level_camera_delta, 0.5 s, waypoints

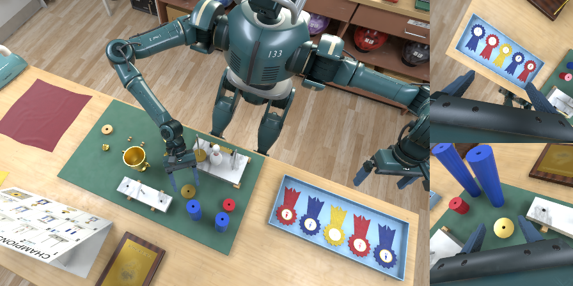R -98 909 284, 21 70 -69, -96 1 -28, 70. L 456 689 223, -2 98 -21, -100 -1 7, 110. Base. Camera 984, 1 90 45, 100 -1 0

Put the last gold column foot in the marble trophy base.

R503545493499499501500 L500500500 B500500500
